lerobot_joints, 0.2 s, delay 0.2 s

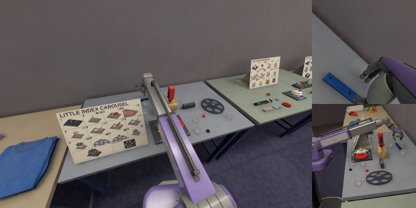R joints -15 100 227 1 -66 -2, 820 219 78, -4 -1 -100, 96 28 -4, 38, tips 15 22 122, 24 74 123, 6 74 123, -9 31 78, -18 32 70. Torso joints 507. Base. Camera 40 165 644, 74 -6 -67, -8 -100 0
{"j1.pos": -14.6, "j2.pos": 100.3, "j3.pos": 227.2, "j4.pos": 1.0, "j5.pos": -65.5, "j6.pos": -1.6, "grip.pos": 40, "thumb_x.pos": 14.9, "thumb_y.pos": 21.6, "thumb_z.pos": 121.7, "index_x.pos": 23.8, "index_y.pos": 74.1, "index_z.pos": 123.0, "middle_x.pos": 5.9, "middle_y.pos": 74.2, "middle_z.pos": 123.3, "ring_x.pos": -8.8, "ring_y.pos": 31.3, "ring_z.pos": 78.0, "little_x.pos": -18.4, "little_y.pos": 32.5, "little_z.pos": 70.0, "t1.pos": 507.2, "forward.pos": 0.0, "left.pos": 0.0, "turn_left.pos": 0.0}

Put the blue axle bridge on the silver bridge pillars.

{"j1.pos": -14.6, "j2.pos": 96.8, "j3.pos": 219.5, "j4.pos": 1.0, "j5.pos": -61.9, "j6.pos": -1.5, "grip.pos": 40, "thumb_x.pos": 15.1, "thumb_y.pos": 21.8, "thumb_z.pos": 121.8, "index_x.pos": 23.7, "index_y.pos": 74.4, "index_z.pos": 123.0, "middle_x.pos": 5.9, "middle_y.pos": 74.2, "middle_z.pos": 123.3, "ring_x.pos": -8.8, "ring_y.pos": 30.9, "ring_z.pos": 76.8, "little_x.pos": -17.8, "little_y.pos": 32.1, "little_z.pos": 70.2, "t1.pos": 507.3, "forward.pos": 0.0, "left.pos": 0.3, "turn_left.pos": 0.0}
